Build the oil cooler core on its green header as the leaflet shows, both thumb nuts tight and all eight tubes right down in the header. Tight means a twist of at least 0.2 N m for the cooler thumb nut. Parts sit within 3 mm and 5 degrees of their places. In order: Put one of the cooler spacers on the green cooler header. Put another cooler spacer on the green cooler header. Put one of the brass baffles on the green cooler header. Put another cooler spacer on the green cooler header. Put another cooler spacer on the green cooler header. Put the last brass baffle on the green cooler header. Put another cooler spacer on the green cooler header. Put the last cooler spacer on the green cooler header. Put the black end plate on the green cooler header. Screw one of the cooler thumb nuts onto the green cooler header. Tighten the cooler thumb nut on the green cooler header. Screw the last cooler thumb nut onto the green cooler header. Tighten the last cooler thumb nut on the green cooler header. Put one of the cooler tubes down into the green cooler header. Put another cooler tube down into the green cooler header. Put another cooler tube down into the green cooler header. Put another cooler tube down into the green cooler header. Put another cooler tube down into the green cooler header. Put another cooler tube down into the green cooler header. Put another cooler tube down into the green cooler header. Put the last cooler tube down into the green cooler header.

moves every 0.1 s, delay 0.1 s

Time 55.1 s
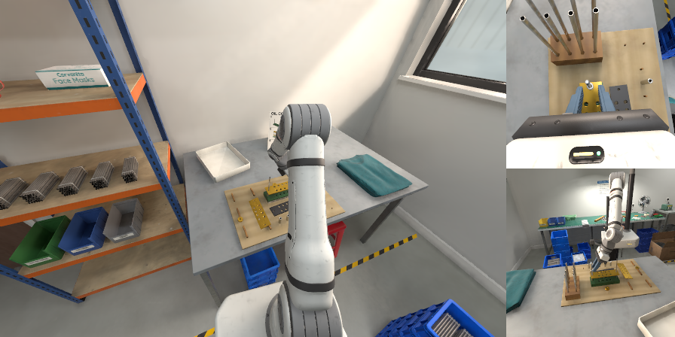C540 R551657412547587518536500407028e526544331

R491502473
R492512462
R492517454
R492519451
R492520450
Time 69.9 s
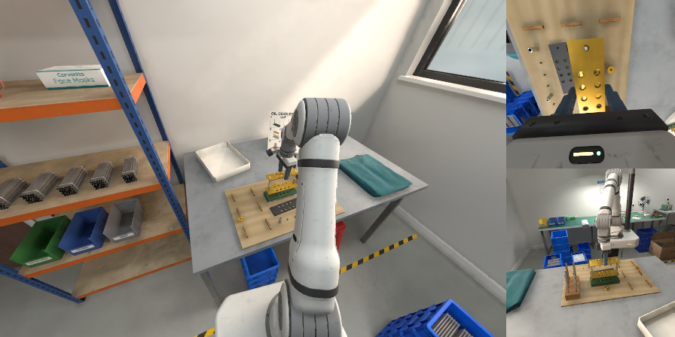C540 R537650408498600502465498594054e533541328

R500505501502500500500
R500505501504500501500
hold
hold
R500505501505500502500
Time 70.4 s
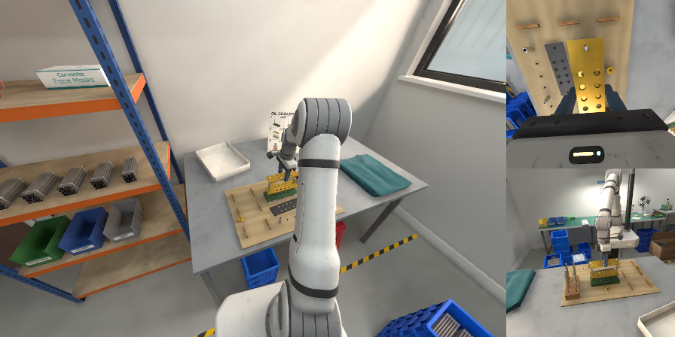C540 R537652408498600505465495594054e533541328

R500512501509500503500
R500517501507500502500
R500520500502500501500
R500516500
R500510500
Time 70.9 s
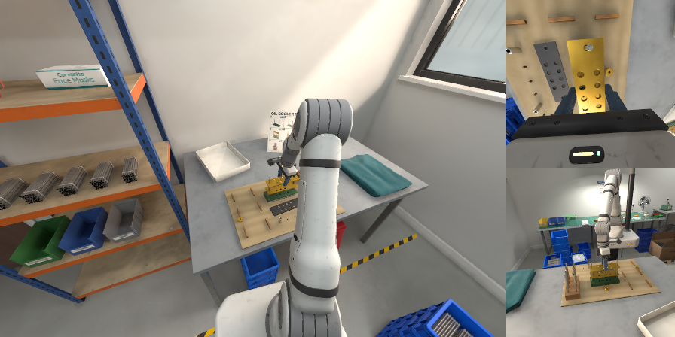C540 R537661408494599513465486593054e534542329

R500504500
hold
hold
R500499500
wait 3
R500500500500500500512
hold
hold
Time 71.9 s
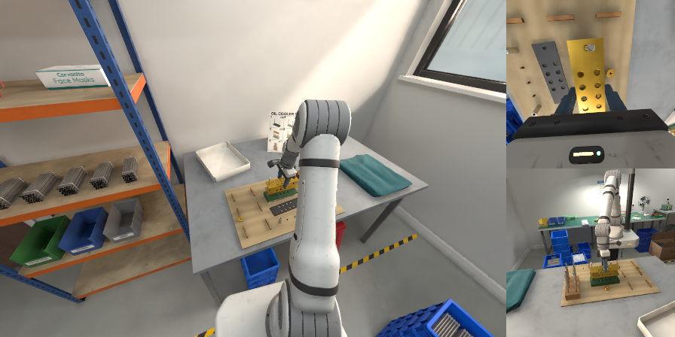C540 R537662408494599513465486593061e534543329

hold
R500498500
R500492500
R501487498500496501500
R504485494499487502500
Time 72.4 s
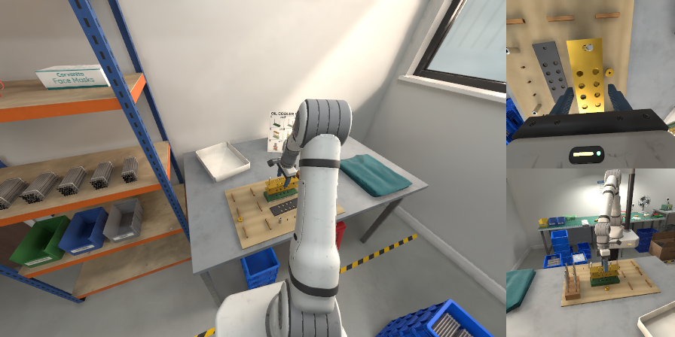C540 R537659407494599513463486592066e534542328

R509487489497477503462
R513494483495468503500
R516501481494461503500
R517504480493458503500
R516506481493457503500
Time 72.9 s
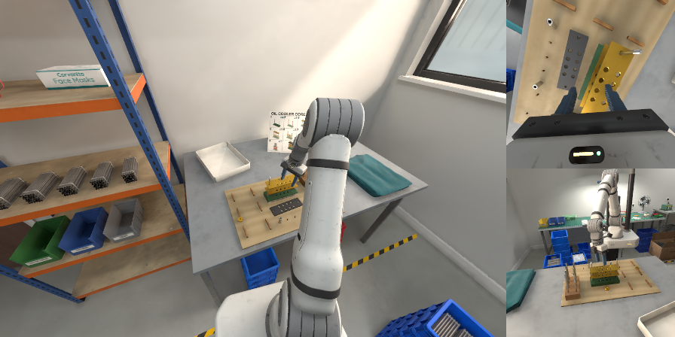C540 R544656399485599497417489555045e540542328

R516506481493457501500
R516507482492457499500
R516507483492456498500
R516507485493456497500
R516507485494457496500
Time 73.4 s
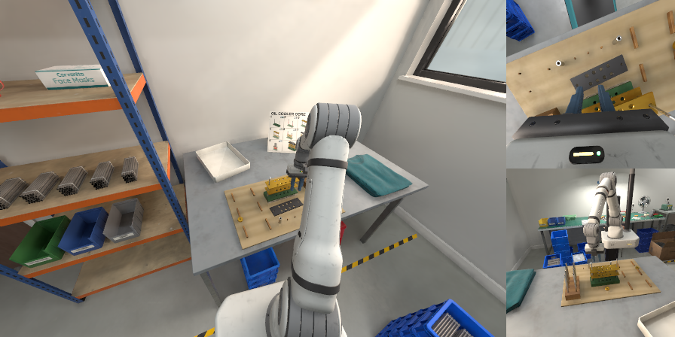C540 R553660389498597475403493477028e540546332

R517507486494457495500
R518508488495457494500
R518508489496457494500
R517508489497457493500
R517510489498457492500
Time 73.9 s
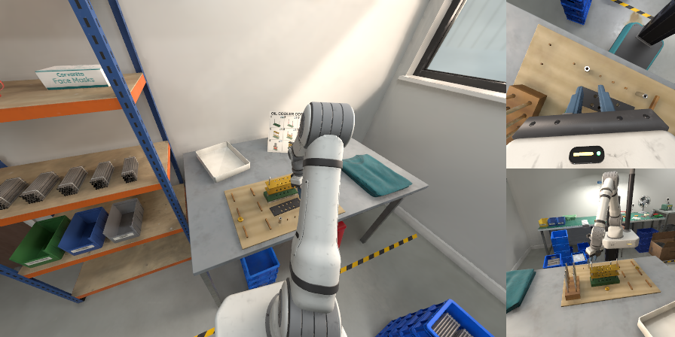C540 R564665382533592481457496410028e537544330

R517512490500457492500
R517513491501458493500
R515515492502462494500
R512517493502467494500
R507520496502475496500
